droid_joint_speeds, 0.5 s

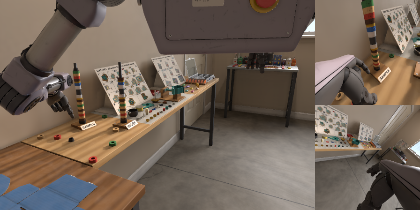R joints -39 132 134 18 -36 119, 464 -290 305, 0 0 -100, 100 0 0, 96, tips 15 -12 123, 26 105 124, 5 106 125, -16 106 122, -40 102 103. L joints -2 46 90 44 -48 38, 497 529 109, 15 -34 -93, -86 -50 5, 35, tips 15 -12 124, 24 -81 126, 5 -44 74, -11 -40 66, -27 -38 59. Torso joints 518. Base. Camera -470 116 445, 95 1 -30, 0 -100 -2

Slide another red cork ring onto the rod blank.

[0.00, 0.00, 0.00, 0.00, 0.00, 0.00, 0.00, 0.000, 0.000, 0.000, 0.000, 0.000, 0.000, 0.000, 0.000, 0.000, 0.000, 0.000, 0.000, 0.000, 0.000, 0.000, -0.04, 0.08, -0.43, 0.45, 0.31, -0.50, 0.63, 0.000, 0.000, 0.000, 0.000, 0.000, 0.000, 0.000, 0.000, 0.000, 0.000, 0.000, 0.000, 0.000, 0.000, 0.000, 0.000, 0.000, 0.000, 0.000]
